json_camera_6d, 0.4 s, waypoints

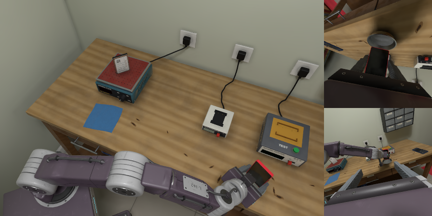R 75 373 496, 48 -48 74, 86 43 -27, 110. L 327 239 802, 69 -4 73, -56 -67 49, 67. Camera 888, -1 -59 -81
{"right": {"position": [0.075, 0.373, 0.496], "rotation": [0.190, -0.764, -0.616, 0.858, 0.435, -0.274], "gripper": 0.110}, "left": {"position": [0.327, 0.239, 0.802], "rotation": [-0.465, 0.745, 0.478, -0.560, -0.666, 0.493], "gripper": 0.067}}

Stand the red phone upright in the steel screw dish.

{"right": {"position": [0.075, 0.373, 0.496], "rotation": [0.189, -0.765, -0.616, 0.858, 0.434, -0.275], "gripper": 0.110}, "left": {"position": [0.328, 0.241, 0.804], "rotation": [-0.464, 0.745, 0.479, -0.558, -0.666, 0.496], "gripper": 0.057}}
